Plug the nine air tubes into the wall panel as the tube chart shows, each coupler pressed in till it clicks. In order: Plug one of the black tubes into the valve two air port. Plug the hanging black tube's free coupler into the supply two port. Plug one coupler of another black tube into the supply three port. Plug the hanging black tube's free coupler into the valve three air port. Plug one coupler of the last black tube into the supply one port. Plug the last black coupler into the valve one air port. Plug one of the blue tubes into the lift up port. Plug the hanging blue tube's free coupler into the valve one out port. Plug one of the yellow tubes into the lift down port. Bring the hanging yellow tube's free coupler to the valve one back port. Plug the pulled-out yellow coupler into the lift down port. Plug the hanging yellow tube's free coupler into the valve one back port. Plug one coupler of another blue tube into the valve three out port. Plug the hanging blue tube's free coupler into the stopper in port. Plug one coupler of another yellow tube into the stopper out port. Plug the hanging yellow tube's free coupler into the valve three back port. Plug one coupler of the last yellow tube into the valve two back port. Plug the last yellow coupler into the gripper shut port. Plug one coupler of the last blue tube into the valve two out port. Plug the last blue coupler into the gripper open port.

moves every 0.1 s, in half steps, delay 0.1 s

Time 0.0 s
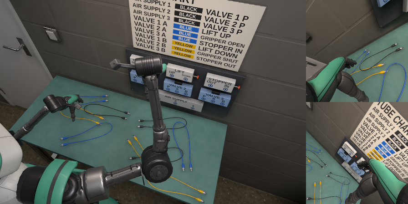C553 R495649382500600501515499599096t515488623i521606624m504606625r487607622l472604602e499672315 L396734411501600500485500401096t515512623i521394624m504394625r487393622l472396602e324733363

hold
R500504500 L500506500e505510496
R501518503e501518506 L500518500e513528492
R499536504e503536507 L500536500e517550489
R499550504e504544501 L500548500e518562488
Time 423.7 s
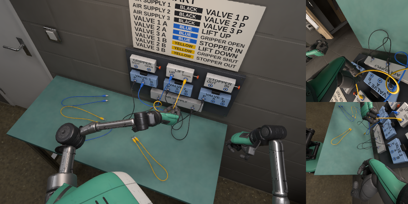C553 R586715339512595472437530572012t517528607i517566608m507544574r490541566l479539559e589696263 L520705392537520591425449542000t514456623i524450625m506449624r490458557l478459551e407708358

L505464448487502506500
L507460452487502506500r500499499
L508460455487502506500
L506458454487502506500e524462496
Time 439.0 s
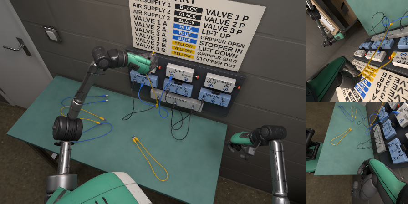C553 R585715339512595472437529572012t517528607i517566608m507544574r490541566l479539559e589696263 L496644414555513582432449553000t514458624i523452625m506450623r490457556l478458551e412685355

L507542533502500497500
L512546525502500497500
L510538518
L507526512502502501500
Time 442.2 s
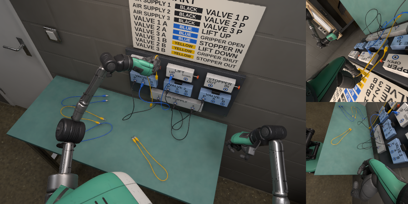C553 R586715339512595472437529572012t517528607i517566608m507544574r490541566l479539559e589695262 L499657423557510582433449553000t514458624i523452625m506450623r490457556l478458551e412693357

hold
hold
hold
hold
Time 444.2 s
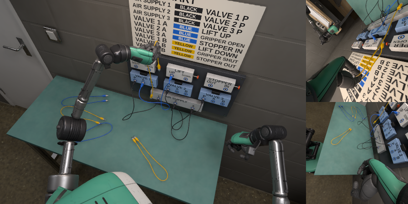C553 R586715339512595472437530572012t517528607i517566608m507544574r490541566l479539559e589695262 L499637423555495584427448545000t514458624i523452625m506450623r490457556l478458551e416685355

L494446487510496492500e498478492
L496454488509498494500e494478491
L497466491508498495500e501488496
L497480493e501494498
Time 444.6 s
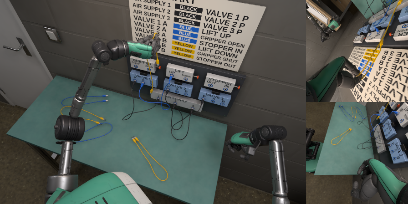C553 R586715339512595472437529572012t517528607i517566608m507544574r490541566l479539559e589696263 L498626420552487584424449539000t514458624i523452625m506450623r490457556l478458551e416681353

hold
hold
L500500500
hold
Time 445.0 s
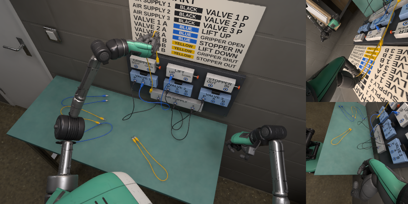C553 R586715339512595472437529572012t517528607i517566608m507544574r490541566l479539559e589695262 L498625420552485584423449539000t514458624i523452625m506450623r490457556l478458551e416680353

hold
hold
R502500497 L499500494
R519500486 L492500476497500501500
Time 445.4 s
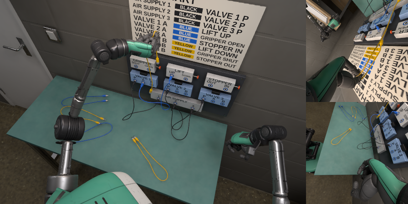C553 R586715339512595472437529572012t517528607i517566608m507544574r490541566l479539559e589695262 L498625420552485584423449539000t514458624i523452625m506450623r490457556l478458551e416680353

R537500472 L484500451495502504500
R553498458 L478498431492502505500
R562498452 L476498420492500505500
R566498450 L482502414492500505500
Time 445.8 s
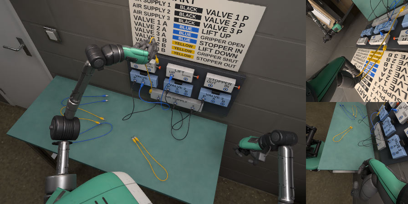C553 R594715333512595472438530572012t517528607i517566608m507544574r490541566l479539559e590697259 L495626409553490584425449541000t514458624i523452625m506450623r490457556l478458551e411681353

R564498453 L493506416491502506500e474494495
R554500461 L515510422491502506500e487492494
R540500471 L537514429492502505500
R521498485 L549518432492502505500
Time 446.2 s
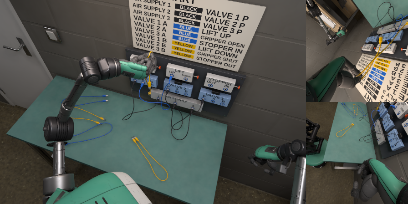C553 R607715323512595472438529572012t517528607i517566608m507544574r490541566l479539559e591698253 L495628391553497584427448544000t514458624i523452625m506450623r490457556l478458551e405681353

L551520433493504503500
L549520432493504503500
L549522432494502506500
L551520433494502506500
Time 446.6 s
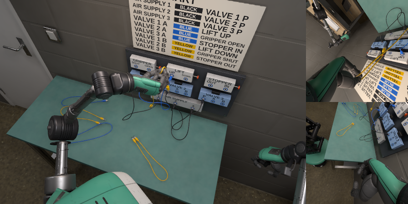C553 R608715322512595472438530572012t517528607i517566608m507544574r490541566l479539559e591698253 L506633377555502583429448548000t514458624i523452625m506450623r490457556l478458551e410680353

L551520433493504503500
L552522436493504503500
L551528440495502504500e529486493
L553540448495502504500
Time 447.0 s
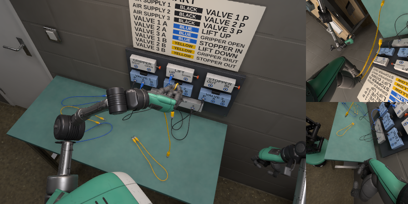C553 R608715322512595471438530572012t517528607i517566608m507544574r490541566l479539559e591698253 L515637365556507582431449551000t514458624i523452625m506450623r490457556l478458551e417677352

L555550460495504504500
L557556468495504504500
R500500500 L556558472493504503500
L555556471493502503500
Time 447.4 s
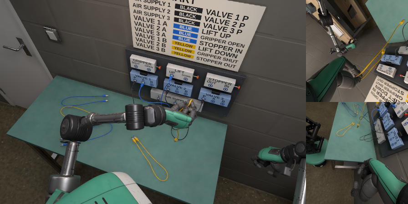C553 R608715322512595471438530572012t517528607i517566608m507544574r490541566l479539559e591698253 L529649354557512581434448555000t514458624i523452625m506450623r490457556l478458551e424677351

L554556468495502504500
L555556467495504504500
L554558468495504504500
L555558471495502504500
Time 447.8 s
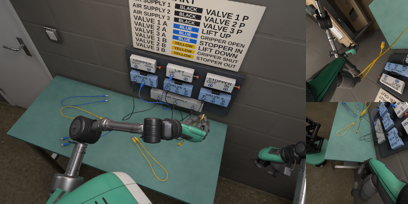C553 R608715322512595472438530572012t517528607i517566608m507544574r490541566l479539559e591698253 L540662348559518579437449558000t514458624i523452625m506450623r490457556l478458551e432680351

L555558471495502504500e537508491
L556556470493502503500
L553552470493504503500
L537540476
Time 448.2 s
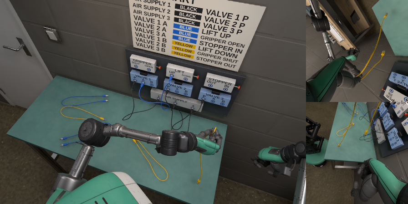C553 R608715322512595471438530572012t517528607i517566608m507544574r490541566l479539559e591698253 L552674342559523578439450561000t514458624i523452625m506450623r490457556l478458551e440683349

L520524487499502502500
L509512494499500502500
L505504496
hold
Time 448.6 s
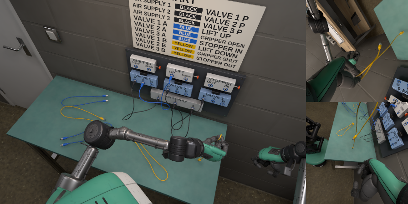C553 R608715322512595471438530572012t517528607i517566608m507544574r490541566l479539559e591698253 L557679339559525577440450562000t514458624i523452625m506450623r490457556l478458551e445684347

hold
hold
hold
hold
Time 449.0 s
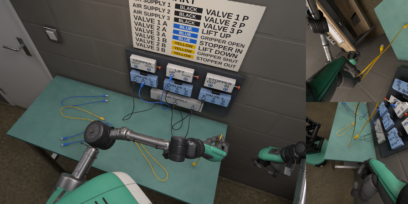C553 R608715322512595471438530572012t517528607i517566608m507544574r490541566l479539559e591698253 L557679339559525577440450563000t514458624i523452625m506450623r490457556l478458551e445684347

hold
hold
hold
hold
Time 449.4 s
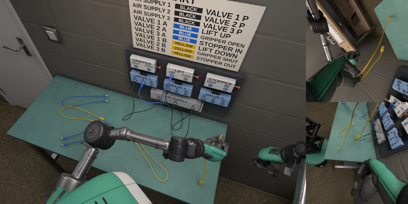C553 R608715322512595471438530572012t517528607i517566608m507544574r490541566l479539559e591698253 L557679339559525577440450563000t514458624i523452625m506450623r490457556l478458551e445684347

hold
hold
hold
hold
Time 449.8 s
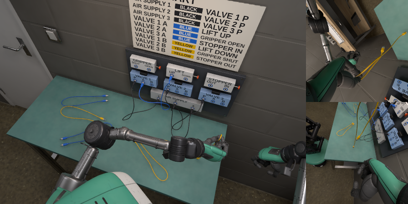C553 R608715322512595471438530572012t517528607i517566608m507544574r490541566l479539559e591698253 L557679339559525577440450563000t514458624i523452625m506450623r490457556l478458551e445684347

hold
hold
hold
hold
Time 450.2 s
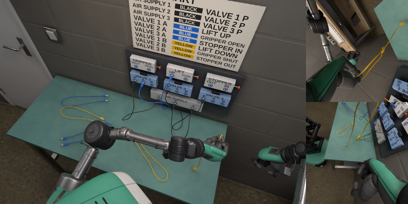C553 R608715322512595471438530572012t517528607i517566608m507544574r490541566l479539559e591698253 L557679339559525577440450563000t514458624i523452625m506450623r490457556l478458551e445684347

hold
hold
hold
hold
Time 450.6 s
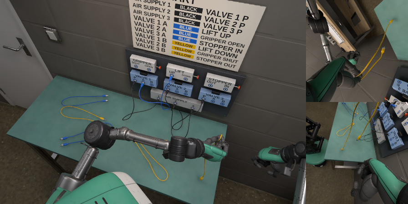C553 R608715322512595471438530572012t517528607i517566608m507544574r490541566l479539559e591698253 L557679339559525577440450563000t514458624i523452625m506450623r490457556l478458551e445684347

hold
hold
hold
hold
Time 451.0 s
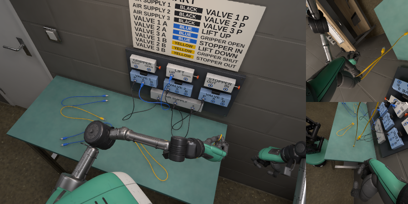C553 R608715322512595471438530572012t517528607i517566608m507544574r490541566l479539559e591698253 L557679339559525577440450563000t514458624i523452625m506450623r490457556l478458551e445684347

hold
hold
hold
hold
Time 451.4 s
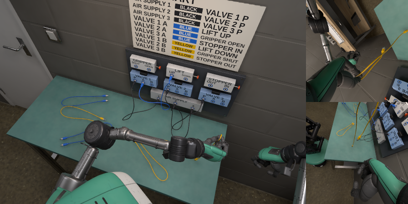C553 R608715322512595471438530572012t517528607i517566608m507544574r490541566l479539559e591698253 L557679339559525577440450563000t514458624i523452625m506450623r490457556l478458551e445684347

hold
hold
hold
hold
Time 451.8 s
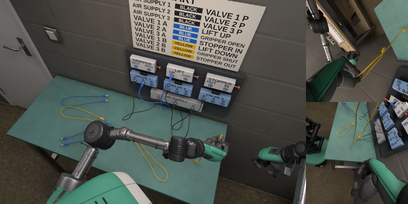C553 R608715322512595471438530572012t517528607i517566608m507544574r490541566l479539559e591698253 L557679339559525577440450563000t514458624i523452625m506450623r490457556l478458551e445684347

hold
hold
hold
hold
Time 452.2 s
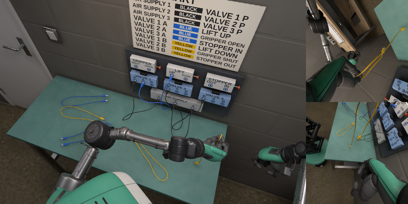C553 R608715322512595471438530572012t517528607i517566608m507544574r490541566l479539559e591698253 L557679339559525577440450563000t514458624i523452625m506450623r490457556l478458551e445684347

hold
hold
hold
hold
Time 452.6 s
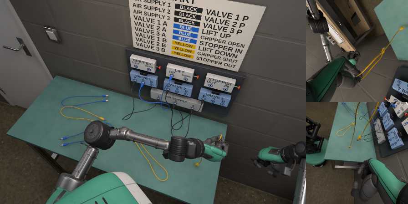C553 R608715322512595471438530572012t517528607i517566608m507544574r490541566l479539559e591698253 L557679339559525577440450563000t514458624i523452625m506450623r490457556l478458551e445684347

hold
hold
hold
hold
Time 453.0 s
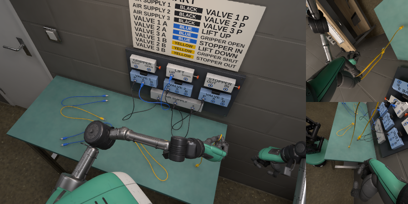C553 R608715322512595471438530572012t517528607i517566608m507544574r490541566l479539559e591698253 L557679339559525577440450563000t514458624i523452625m506450623r490457556l478458551e445684347

hold
hold
hold
hold
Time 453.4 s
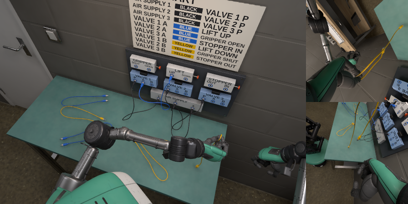C553 R608715322512595471438530572012t517528607i517566608m507544574r490541566l479539559e591698253 L557679339559525577440450563000t514458624i523452625m506450623r490457556l478458551e445684347

hold
hold
hold
hold
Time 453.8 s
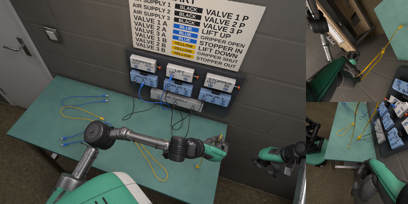C553 R608715322512595471438530572012t517528607i517566608m507544574r490541566l479539559e591698253 L557679339559525577440450563000t514458624i523452625m506450623r490457556l478458551e445684347

hold
hold
hold
hold
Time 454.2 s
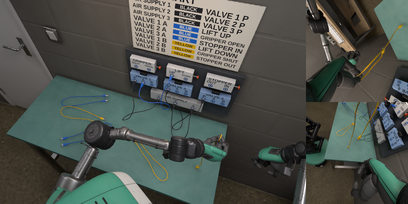C553 R608715322512595471438530572012t517528607i517566608m507544574r490541566l479539559e591698253 L557679339559525577440450563000t514458624i523452625m506450623r490457556l478458551e445684347

hold
L504520498497500501500
L508544498495500504500
L504560501491500506500
L492566505490502508500
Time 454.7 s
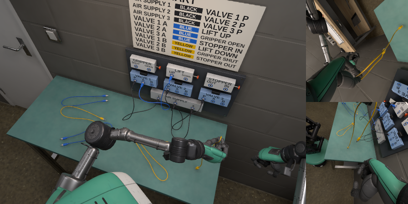C553 R608715322512595472438530572012t517528607i517566608m507544574r490541566l479539559e591698253 L558684339559527576441450563000t514458624i523452625m506450623r490457556l478458551e446687348

L477566509486502510500
L464562515485502512500
L456558517485502512500
L455556518485502512500e461526520
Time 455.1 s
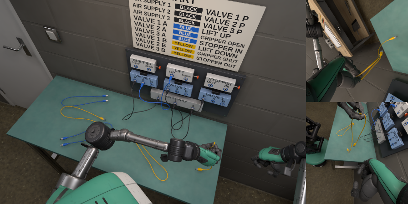C553 R608715322512595472438530572012t517528607i517566608m507544574r490541566l479539559e591698253 L554698340558538572445453569000t514458624i523452625m506450623r490457556l478458551e442694351

L455554518485502512500
L455554518485502512500
L453554517484502513500
L452554519484502513500
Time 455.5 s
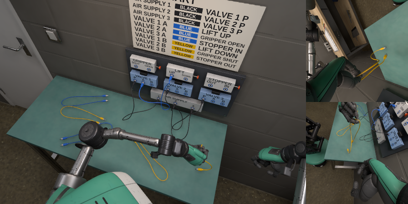C553 R608715322512595472438530572012t517528607i517566608m507544574r490541566l479539559e591698253 L544711344555550567450456574000t514458624i523452625m506450623r490457556l478458551e433701356

L452554519485502512500
L452552519487502513500
L451550520490502512500
L450548522491504511500
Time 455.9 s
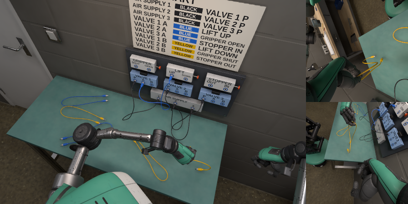C553 R608715322512595472438530572012t517528607i517566608m507544574r490541566l479539559e591698253 L534723348551562560455460580000t514458624i523452625m506450623r490457556l478458551e424708358

L447548523491504511500
L446546524492504512500
L446546524493504510500
L446546524493504510500e450516496
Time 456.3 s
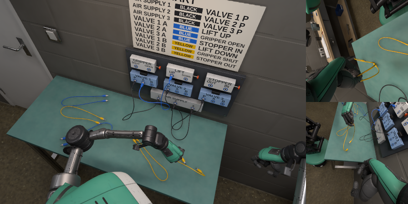C553 R608715322512595472438530572012t517528607i517566608m507544574r490541566l479539559e591698253 L524732352548568555460461583000t514458624i523452625m506450623r490457556l478458551e414714358

L445544526492502512500
L443542525492502512500
L441540524493504510500
L439536527493504510500
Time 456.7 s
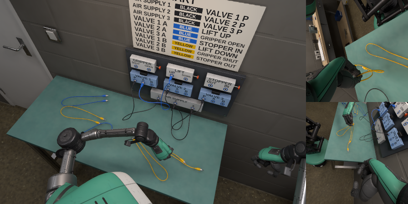C553 R608715322512595472438530572012t517528607i517566608m507544574r490541566l479539559e591698253 L510743358543575550465463586000t514458624i523452625m506450623r490457556l478458551e404718357

L436532528493504510500
L436532528493504510500
L438532526493504510500
L438532526492502512500e461500487
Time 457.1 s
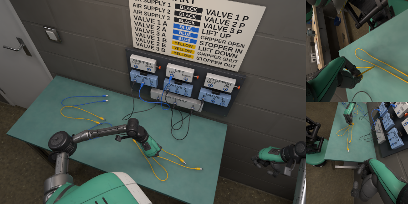C553 R608715322512595471438530572012t517528607i517566608m507544574r490541566l479539559e591698253 L497751364540580545471465589000t514458624i523452625m506450623r490457556l478458551e394721354

L438530526492502512500e463498488
L439530524493504510500e467500488
L450526522495504508500
L463518516496502507500
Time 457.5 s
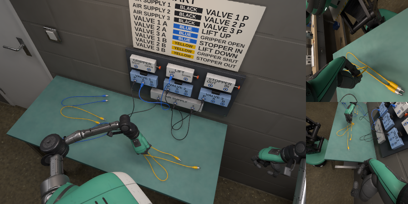C553 R608715322512595471438530572012t517528607i517566608m507544574r490541566l479539559e591698253 L484758369535585539476468591000t514458624i523452625m506450623r490457556l478458551e386721352

L481508507
hold
hold
hold
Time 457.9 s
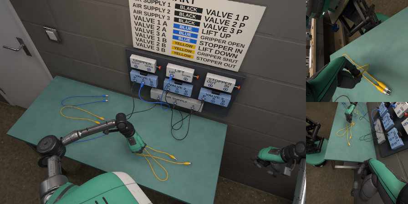C553 R608715322512595472438530572012t517528607i517566608m507544574r490541566l479539559e591698253 L479760371533587537477469592000t514458624i523452625m506450623r490457556l478458551e383722350

L500500500
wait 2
Lt502491497i499502499m500501500r500500501
Lt501502499i501492501m500492501r500502503l500501501
Lt501516501i502481501m500483502r500502505l501502506
Lt501521501i501480500m500483501r500502508l500502505
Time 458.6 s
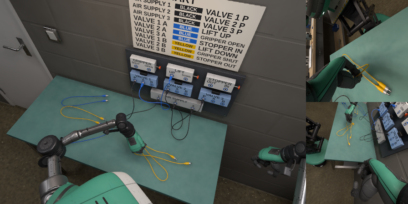C553 R608715322512595471438530572012t517528607i517566608m507544574r490541566l479539559e591698253 L479760371533587537477469592000t514457623i523450625m506448624r490458557l478459551e383722351

Li500485500m500487501
Li499492500r500500504l500500502
Lr500500502
Ll501500502
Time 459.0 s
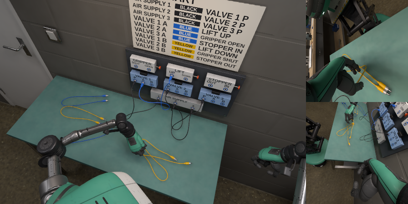C553 R608715322512595471438530572012t517528607i517566608m507544574r490541566l479539559e591698253 L479760371533587537477469592032t515477624i524430626m506430625r490460565l478461557e383722351

hold
Ll500500502
L500502500l500500501
L500508500
L500512500498502503500
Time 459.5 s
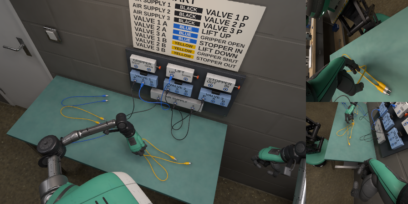C553 R608715322512595471438530572012t517528607i517566608m507544574r490541566l479539559e591698253 L479761371533587538477469592034t515478624i524429626m506429625r490460566l478461559e383722351

L500512500492508512500
L502508501491512518500
L503504502491512518500
L501490498491508513500
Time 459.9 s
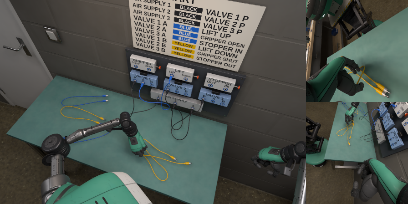C553 R608715322512595471438530572012t517528607i517566608m507544574r490541566l479539559e591698253 L479763371527591531486472595034t515478624i524429626m506429625r490460566l479461559e388722352

L496472495
L492456490
L490446486
L490442486
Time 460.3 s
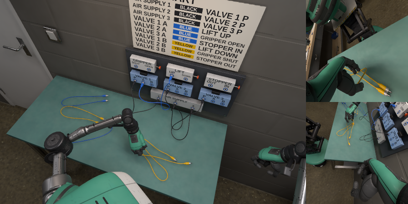C553 R608715322512595471438530572012t517528607i517566608m507544574r490541566l479539559e591698253 L478757370524593528489474596034t515478624i524429626m506429625r490460566l479461559e391720354

L488442485e493474500
L487446487e491474499
L489458488
L492474490
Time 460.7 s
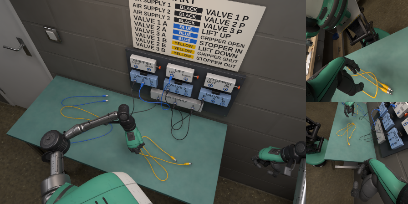C553 R608715322512595471438530572012t517528607i517566608m507544574r490541566l479539559e591698253 L475745367524593528489474596034t515478624i524429626m506429625r490460566l479461559e389715354

L498488496
hold
hold
hold
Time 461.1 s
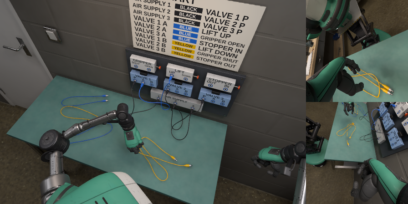C553 R608715322512595471438530572012t517528607i517566608m507544574r490541566l479539559e591698253 L475743366523593528489474596034t515478624i524429626m506429625r490460566l479461559e389714354

hold
hold
hold
hold
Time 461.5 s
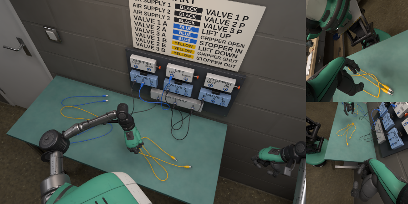C553 R608715322512595471438530572012t517528607i517566608m507544574r490541566l479539559e591698253 L474743366523593528489474596034t515478624i524429626m506429625r490460566l479461559e389714354

hold
hold
hold
hold
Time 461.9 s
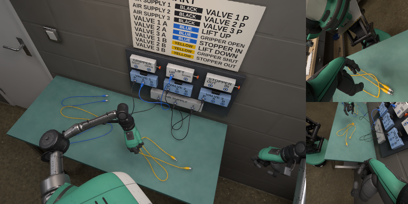C553 R608715322512595471438530572012t517528607i517566608m507544574r490541566l479539559e591698253 L475743366523593528489474596034t515478624i524429626m506429625r490460566l479461559e389714354

hold
hold
hold
hold
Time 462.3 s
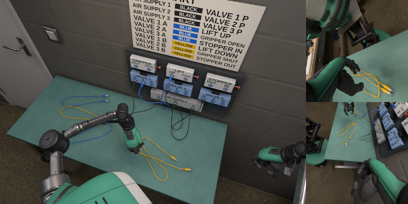C553 R608715322512595471438530572012t517528607i517566608m507544574r490541566l479539559e591698253 L475743366523593528489474596034t515478624i524429626m506429625r490460566l479461559e389714354

hold
hold
hold
hold
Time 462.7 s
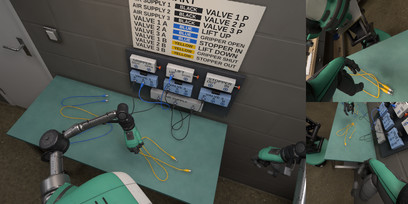C553 R608715322512595471438530572012t517528607i517566608m507544574r490541566l479539559e591698253 L475743366523593528489474596034t515478624i524429626m506429625r490460566l479461559e389714354

hold
hold
hold
hold
